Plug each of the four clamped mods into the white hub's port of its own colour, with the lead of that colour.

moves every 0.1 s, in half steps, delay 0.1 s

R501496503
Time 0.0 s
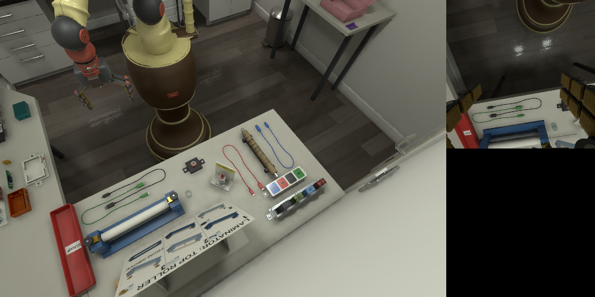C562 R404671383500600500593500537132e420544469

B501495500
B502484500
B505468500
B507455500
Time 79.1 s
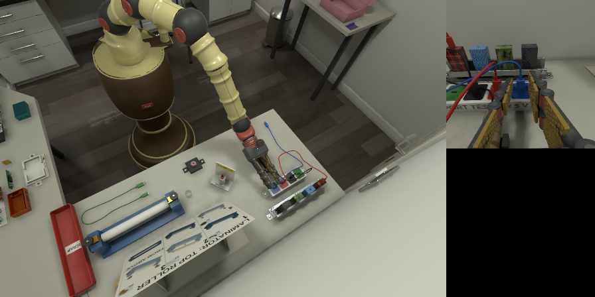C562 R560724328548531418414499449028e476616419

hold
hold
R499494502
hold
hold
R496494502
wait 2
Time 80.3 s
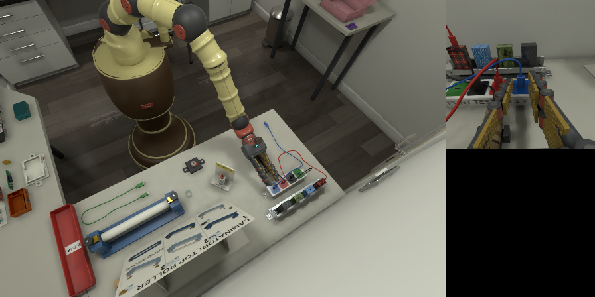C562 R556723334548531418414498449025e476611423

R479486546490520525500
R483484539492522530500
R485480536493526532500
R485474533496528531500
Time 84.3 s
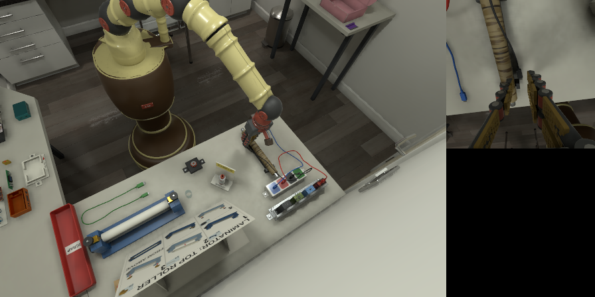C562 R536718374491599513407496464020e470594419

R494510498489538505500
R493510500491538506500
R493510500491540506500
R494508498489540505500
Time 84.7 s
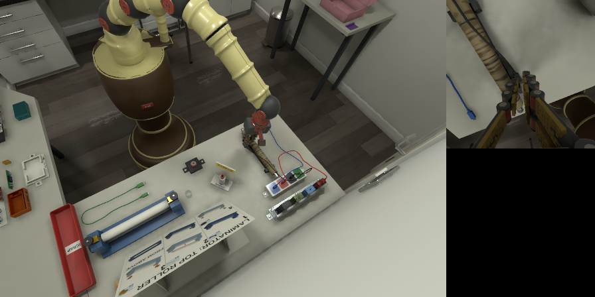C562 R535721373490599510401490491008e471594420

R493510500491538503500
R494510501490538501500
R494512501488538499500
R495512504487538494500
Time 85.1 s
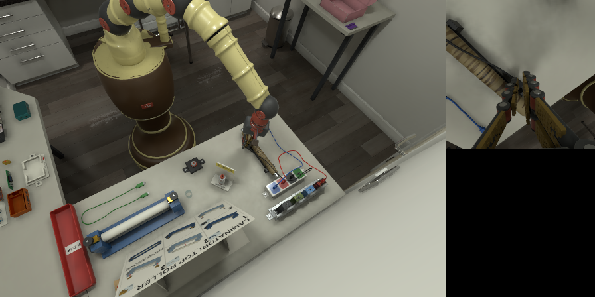C562 R535724373490599505403489520008e471594421

R495512504486534488500
R495516504489526488500
R498522503493516493500
R499526502498508496500
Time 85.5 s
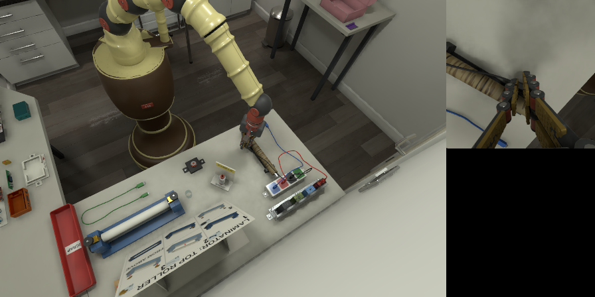C562 R534728373497600499409497541008e470592422

R500520500
R494510498500500500500
R488500497
R479498488
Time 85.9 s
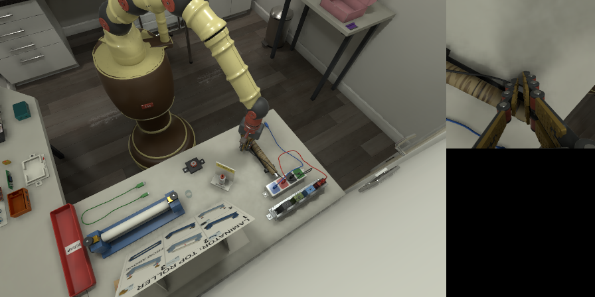C562 R534732373497600498410498543008e470593422

R473498482
R473498479
R476496482500498500517
R487486491500492500500
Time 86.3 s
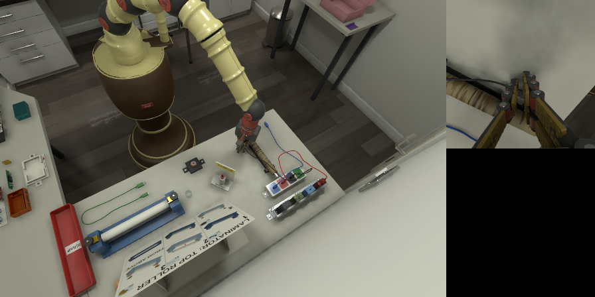C562 R529732370497600499410498543008e468593419

R496474499503482499500
R501474503506472499500
R499480502507466500500
R499486502509462501500
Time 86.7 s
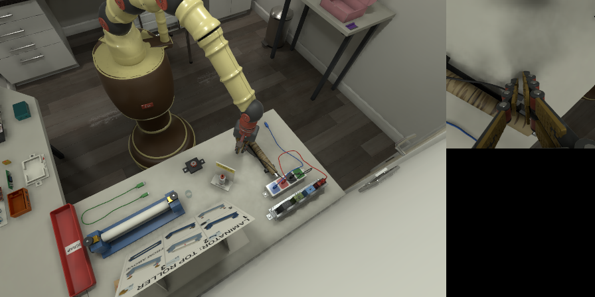C562 R529728369497600501404497529008e466591419

R502484501509462501500
R502484504510462499500
R502484504510462499500
R502486504508462498500
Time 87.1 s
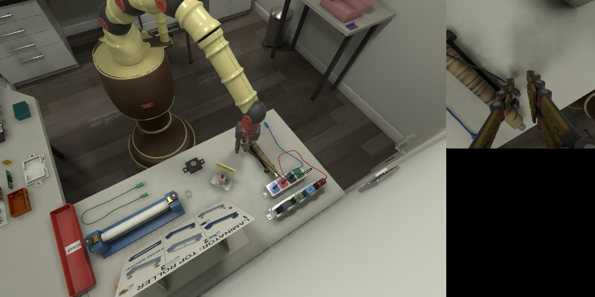C562 R530726369496600507400496502025e467592418

R502486504507462500500
R502486504507462500500
R502484504509462501500
R501486503510462499500
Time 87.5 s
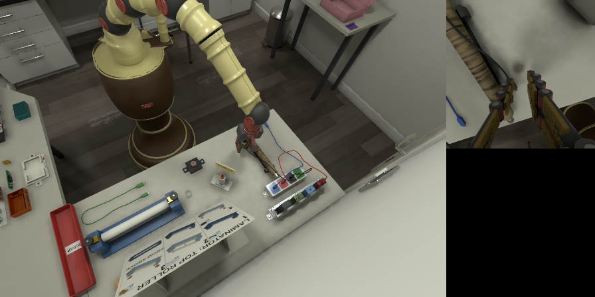C562 R531724370494599511403497474025e468594417

R502486504508462498500
R502486504508462498500
R504484505507464500500
R501490503504478501500
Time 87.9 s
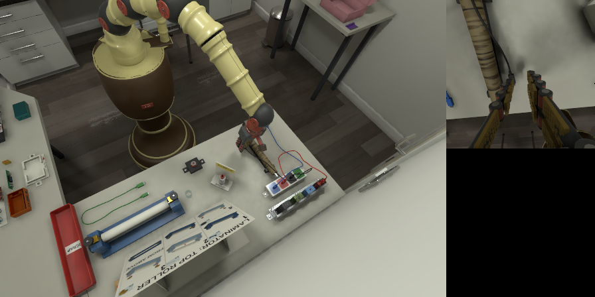C562 R532721370491598515414499449025e469596416

hold
hold
hold
R498502518498510489489
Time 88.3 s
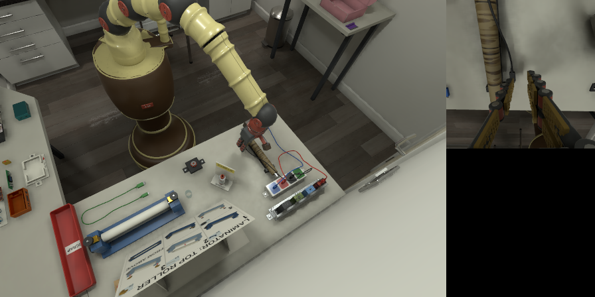C562 R532721370489598516417500444025e469596416

R498512532495520479500
R495520533492524476500
R493528522492524476500
R494532508495518479500
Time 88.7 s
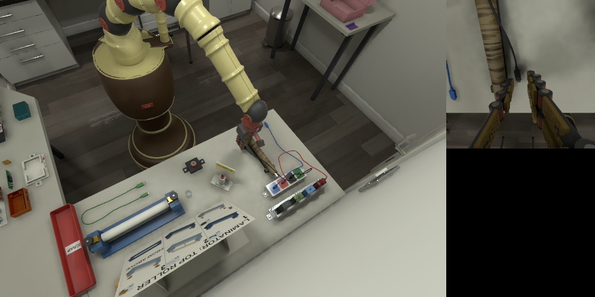C562 R532725375504599512411509454020e464589419

R496532502496512488500
R497526501499506494500
R499518502
R493506500
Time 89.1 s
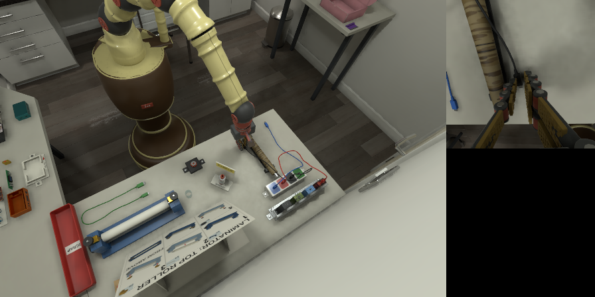C562 R531732376512599509409515461014e464590418

R489500498
R484500492
R480500487
R477500484
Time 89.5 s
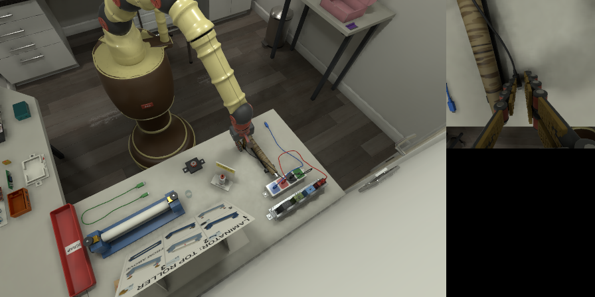C562 R530732375513599509409515461014e463590417

R478498485500500500511
R487484491501500506500
R496468495503500509500
R511452495508498517500
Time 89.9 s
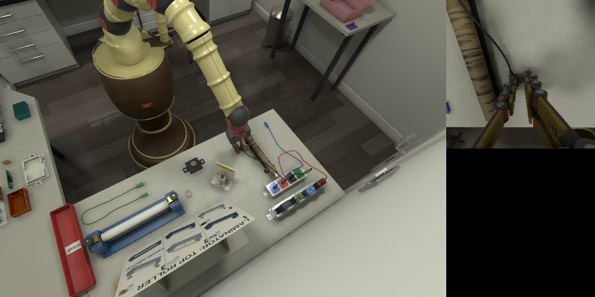C562 R527731372511599510409514461014e462589416

R515448496510498524500
R517452492508498524500
R513460495507500519500
R506476499504500512500
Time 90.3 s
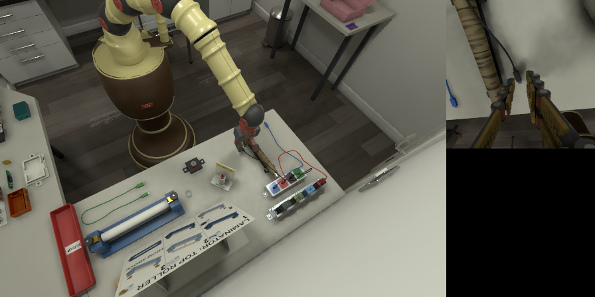C562 R530721370496599516408503461025e466593416

R500488500
hold
hold
hold
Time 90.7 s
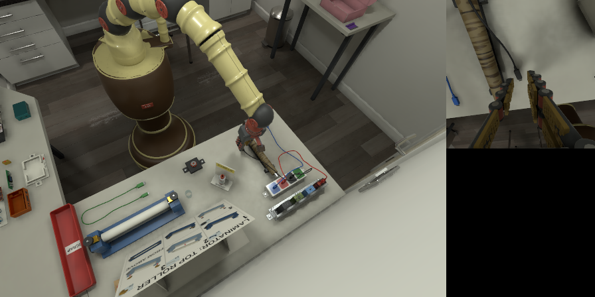C562 R531720370492598517408500461025e467595416

hold
hold
R499498502
hold
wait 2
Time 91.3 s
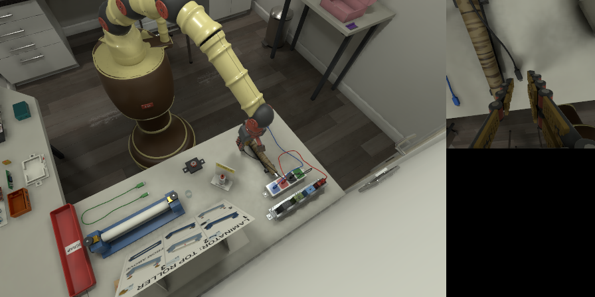C562 R531720370492598517408500461025e467595416

R504520505500490500496
R507542507500480500500
R506554509502478501500
R504542505501486498500
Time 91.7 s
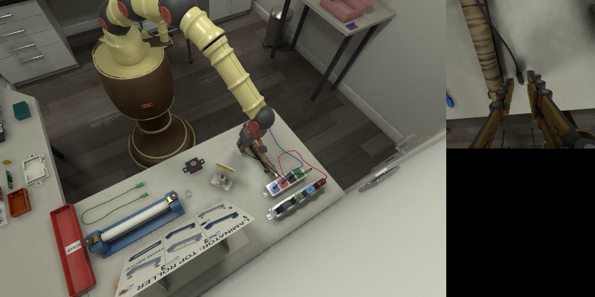C562 R533727371490598517413499451021e470601415

R498530503499492497500
R496518502498498499500
R496508502
hold
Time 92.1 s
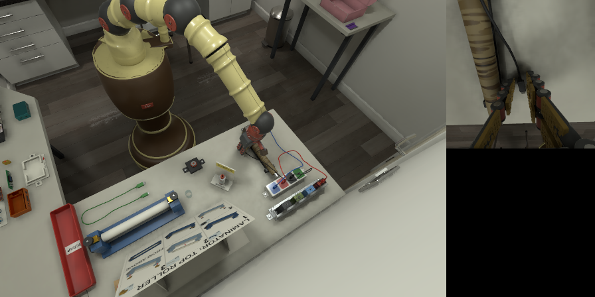C562 R533732371490598516414500448021e472604414

hold
R497500501501500498486
hold
hold
R499500502500500500500
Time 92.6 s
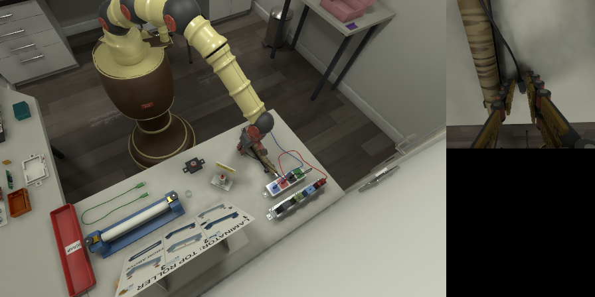C562 R533732371490598517414500449019e472604414

hold
hold
hold
hold
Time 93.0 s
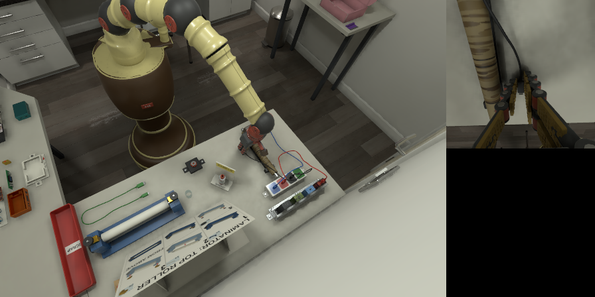C562 R533733371490598517414500448012e472604414

hold
R496498502
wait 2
R496468502496500502500
R498440503489500505500
R501426503477498509500
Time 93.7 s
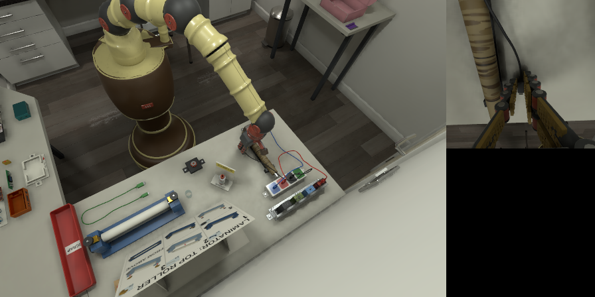C562 R533727371489598514414497449012e471600416

R501436503469498513500
R503444499463498516500
R503446492459498514500
R502450487459498511500
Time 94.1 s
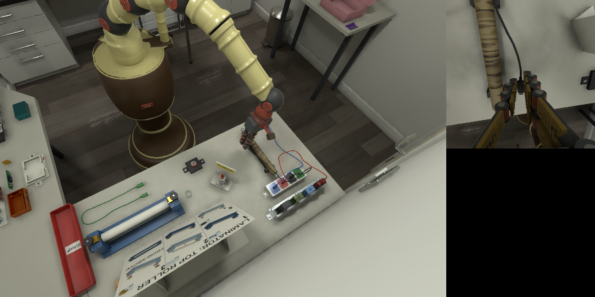C562 R534716371480597489416477450012e472591426

R502448482458500508500
R503450478458500505500
R503454473457500503500
R503460466457498500500
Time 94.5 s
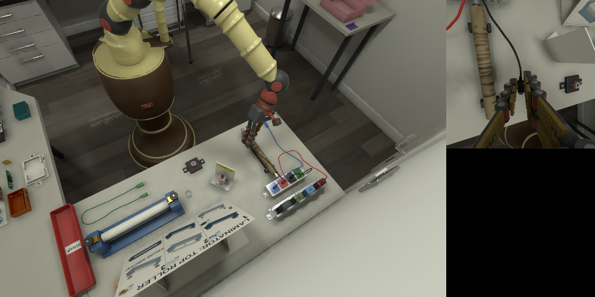C562 R535707366476590462418461459012e473586434

R504462462458498498500
R506464456458498494500
R505468453460496492500
R507472450459494489500
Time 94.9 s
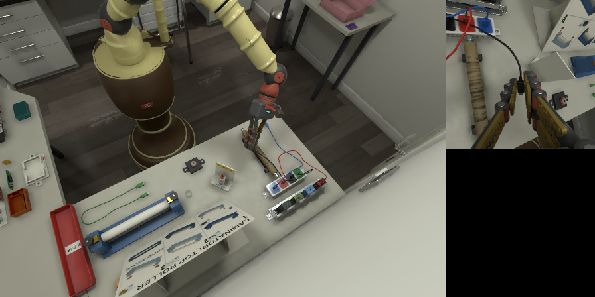C562 R536701357480576438417453470012e473585438

R513470448460494488500
R517474446461492483500
R522476442462490482500
R524480439466486479500
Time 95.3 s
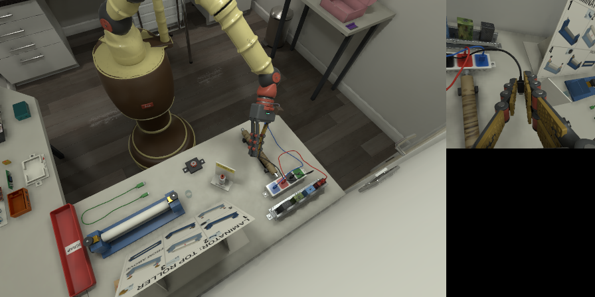C562 R540696346491559420413455477012e473587438

R527482439468484476500
R530486438473482472500
R534488439475480469500
R537488438480478469500
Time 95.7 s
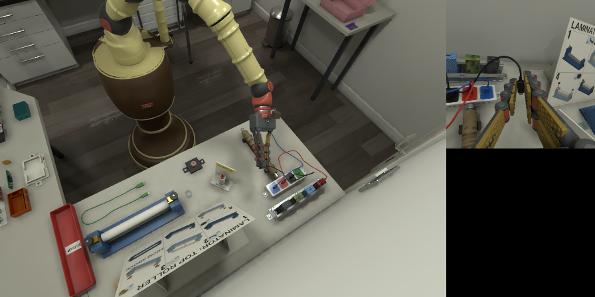C562 R547694333510542410409467475012e472592433

R538492436482476469500
R539494435486476467500
R539498435489474466500
R542502437493472467500
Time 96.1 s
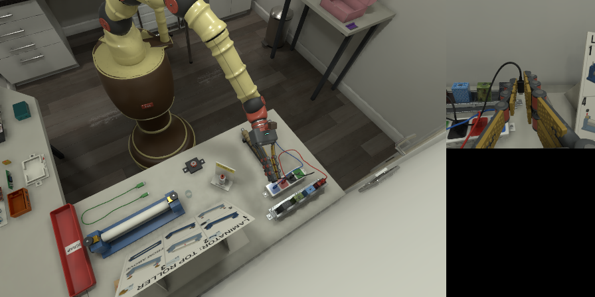C562 R556694320532529410409484463012e470600425

R541510439497472469500
R538524446498478477500
R535536456499486487500
R522540474
